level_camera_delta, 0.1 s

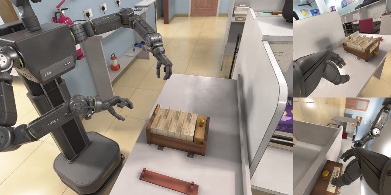R -132 510 590, 79 52 -31, 43 -13 89, 60, tips 12 3 104, 20 76 105, 6 76 105, -9 34 56, -18 32 50. L 40 458 785, -21 90 -37, -76 9 64, 28, tips 12 -19 104, 20 -59 105, 5 -59 106, -8 -34 55, -17 -32 50. Base. Camera 598, -5 59 80, 100 8 0

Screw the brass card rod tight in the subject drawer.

done
